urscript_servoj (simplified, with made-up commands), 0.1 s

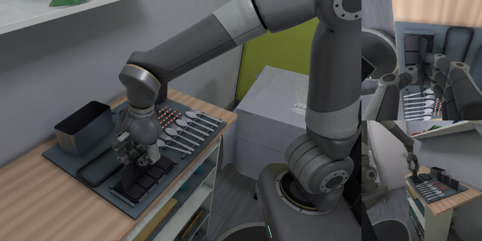R joints -12 6 -24 120 -16 56 11, 500 -96 112, 11 -8 -99, 80 -58 14, 0, tips 0 -8 174, 30 12 177, 0 11 177, -30 11 177. Torso joints 567. Base. Camera 404 475 681, -3 -80 -60, -100 2 2
servoj([-0.2154, 0.0965, -0.4126, 2.0964, -0.2837, 0.9748, 0.1917])
rq_move(255)
set_thumb([0.000, -0.008, 0.174])
set_index([0.030, 0.012, 0.177])
set_middle([0.000, 0.011, 0.177])
set_ring([-0.030, 0.011, 0.177])
set_torso([0.567])
set_base([0.000, 0.000, 0.0000])

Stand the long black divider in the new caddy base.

servoj([-0.2131, 0.1047, -0.4120, 2.0998, -0.2762, 0.9720, 0.1869])
set_thumb([0.000, 0.011, 0.165])
set_index([0.030, 0.000, 0.173])
set_middle([0.000, 0.000, 0.173])
set_ring([-0.030, 0.000, 0.173])
set_torso([0.566])
set_base([0.000, 0.000, 0.0001])
